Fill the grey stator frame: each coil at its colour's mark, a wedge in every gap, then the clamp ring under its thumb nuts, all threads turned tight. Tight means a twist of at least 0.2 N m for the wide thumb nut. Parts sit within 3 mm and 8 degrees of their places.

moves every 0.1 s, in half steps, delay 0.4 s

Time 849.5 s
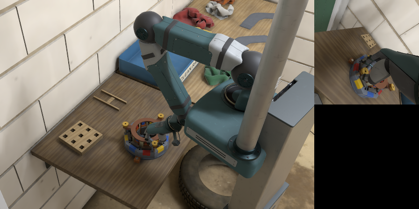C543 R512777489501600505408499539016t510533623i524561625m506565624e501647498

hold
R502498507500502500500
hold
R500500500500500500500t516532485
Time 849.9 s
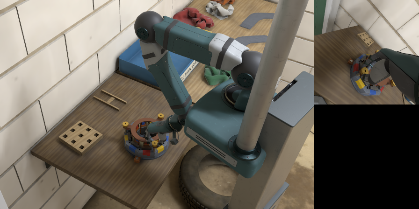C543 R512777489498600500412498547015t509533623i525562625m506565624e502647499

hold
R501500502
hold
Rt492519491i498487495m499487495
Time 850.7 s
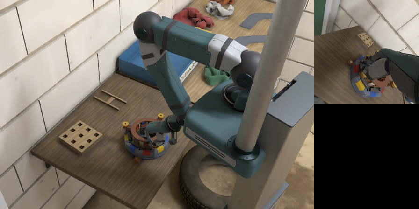C543 R510777490498600500412498547000t528553616i522558624m506561623e502647499

R512500502499502498500t491487504i499501500m500500499
R512500502t490472507i500511501m501508501
Rt490470507i500513502m500509502
R513498500500500500500t486465508i500510501m500509502
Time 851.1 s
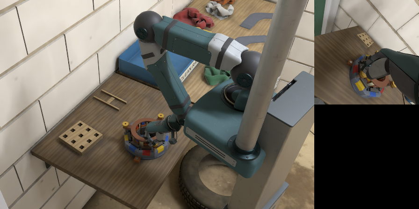C543 R510777490497600500412498547000t529553617i524558625m506560624e502647499

Rt483463508m500504501
Rt480463507m500501500
R516506496t477461507
Rt477475502i500499500m500499500
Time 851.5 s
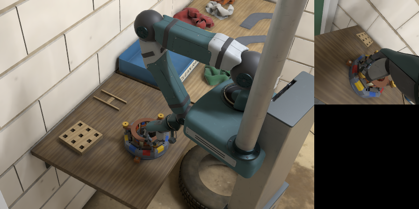C543 R510776490498600500412498548007t531546616i524568626m506568625e502646500

Rt497505500i500499499
Rt505516500
R499500498t509516500
R501498498505490497500
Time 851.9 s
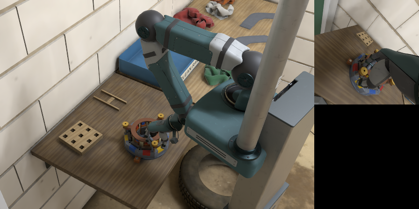C543 R512777490498600500413498549046t511510624i523570626m506570625e502647500

R499500498512480493500
R499500496524462490500t501502500
R498500491535448490500
R500502492542440492500
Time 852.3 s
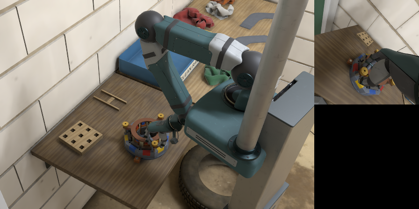C543 R512777490498600500412498548033t514522624i523569625m506569625e502647500

R503502490543442494500
R504502493536456498500
R502502494525472501500t500503500i500498500m500496500
R501502498513484500500t500504500i500496500m500495500
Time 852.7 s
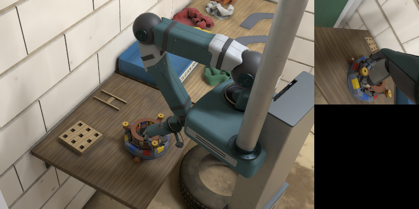C543 R512777490502598520402498519030t515524624i523569625m506569625e501648497

R501500498506494500500t500504500m500495500
R500500500502498501500t500504500i500496500m500500499
Rt500504500i500496500m500501499
Rt500504500i500496500
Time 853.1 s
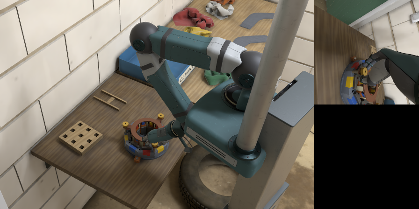C543 R512777489494591542401498489027t515526624i523569625m506567625e498654493

R502500501500498500500t501508498i500496499m500494499
R500500500502498501500t502520492i499490496m500488496
Rt503531486i498484494m499483493
R500500500500502500500t503531486
R500498500496504499500i497484495m499483493
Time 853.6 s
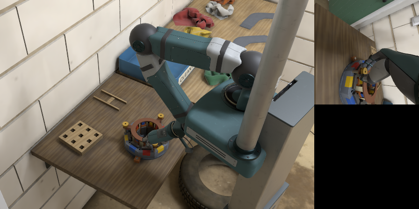C543 R512777489493590543401498488021t515530625i524565626m506567625e498655493

R499498502494508500500i497485495
R499498504490510499500
R499498504490512499500
R499498504488514498500
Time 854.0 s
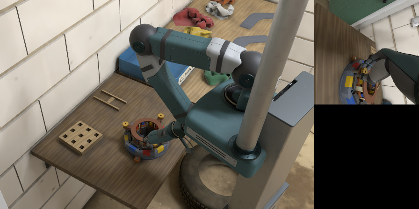C543 R512777489493590544401498487017t516532623i524563625m506565625e498655492

R500498506487516500500
R500498506487516500500
R500498506487516500500
R500498506487516500500
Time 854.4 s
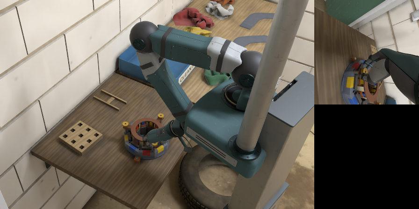C543 R512777489496592538400498494016t515532624i524562625m506565625e498653493

R500498506487516500500t506531486i497487495
R500498506489516501500
R500498506489518503500
R500498506489518503500
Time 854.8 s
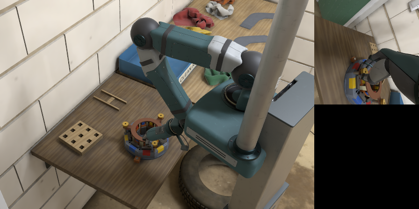C543 R512777489500595530400498504016t514532624i524561625m506565625e499650494

R502498507489518503500
R502498507489518503500t509531486
R502498507487518502500
R502498507487518502500
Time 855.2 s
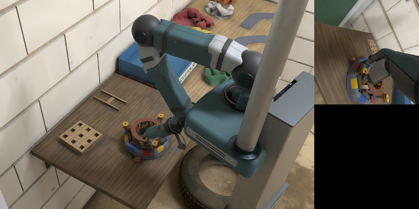C543 R512777489502598522401498516016t513532624i524562625m506565625e500648496

R502498507489518503500
R502498507488520505500
R502498507488520505500t512531486i497486494m499483492
R504498507490520505500
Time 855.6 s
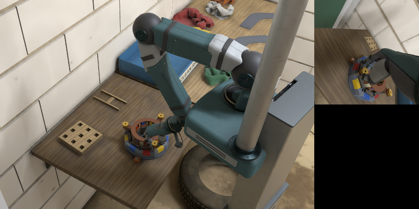C543 R512777489502599513404498528016t512532623i524562625m506565625e501647497

R504498507491516503500
R504498507493512502500
Rt514532486i497486495
hold
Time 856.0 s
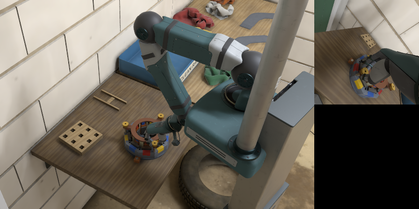C543 R512777489500600505408498540016t510532623i524561624m506565625e501647498

Rt515532485
hold
R500500500500500500500
hold
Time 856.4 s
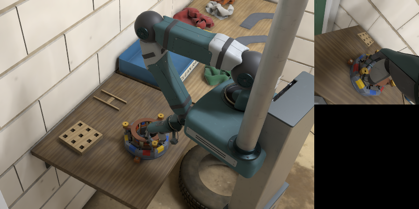C543 R512777490498600500412498547016t510532623i524562624m506565625e502647499

Rt516532485
hold
Rt515531487
Rt505515495i498494498m500492497
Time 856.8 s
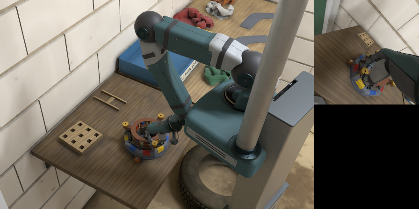C543 R512777489498600500411498546016t511532623i524561625m506565625e502647499

Rt489494501i501502500m500501500
R510498503t487481506i501506501m500505501
Rt487479506i501508501m500507501
Rt486470505i500511501m500511501
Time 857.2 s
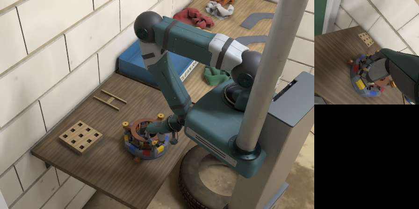C543 R511777489498600501411498546001t528545620i523558624m506563624e501647499

Rt484465505i500509501m500506501
Rt481462504
Rt483478501i500503500
Rt497501500
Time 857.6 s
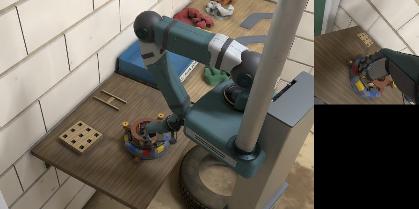C543 R510777490498600501412498547006t529545619i524565625m506568625e502647499

Rt503510501m500501500
Rt505510500
Rt504506500
R500500500
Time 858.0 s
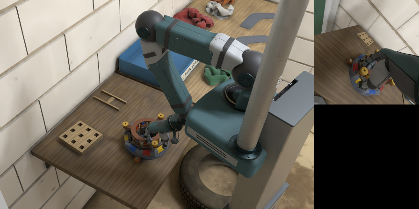C543 R512777490498600500412498547049t510509624i524572625m506573626e502647499

hold
R500494500
R503482503500502500500t500499500i500502500m500501500
R500466506499502498500t500489500i500511500m500511500
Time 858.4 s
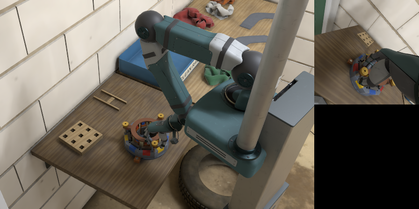C543 R512777490498600500412498547039t515519624i524573625m506574626e502647499

R494452507497502495500i500511500
R483438509493500489500
R471426512491498481500
R464420514489498476500t500499500
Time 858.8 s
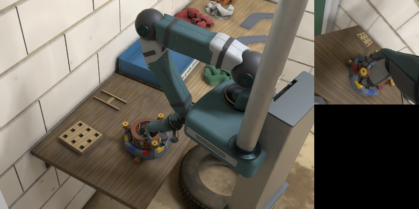C543 R512774490498600500412499548040t515519624i524574625m506574626e502645499

R464418516487498475500
R471428514490498478500
R480448511493498483500
R488470507495500490500
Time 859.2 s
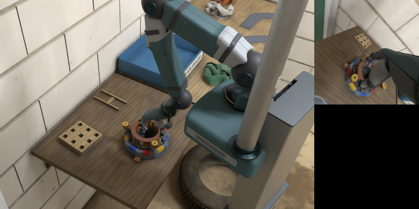C543 R508761492509600495412510547060t515509624i524584625m506584626e507625497

hold
hold
hold
hold
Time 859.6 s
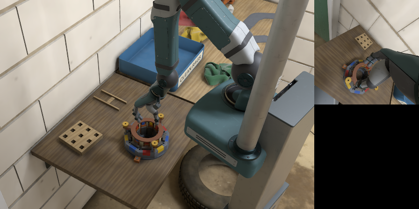C543 R503747494522597488414525545060t515509624i524584625m506585626e519602490

hold
hold
hold
hold
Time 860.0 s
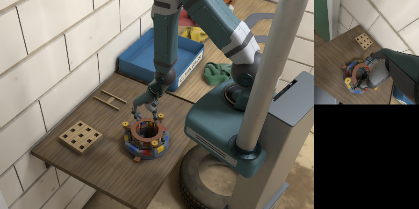C543 R503747495523597488415526545060t515509624i524584625m506585626e520600490

hold
hold
hold
hold
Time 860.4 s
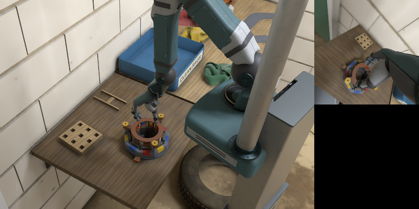C543 R503747495523597488415526545060t515509624i524584625m506585626e520600490

done
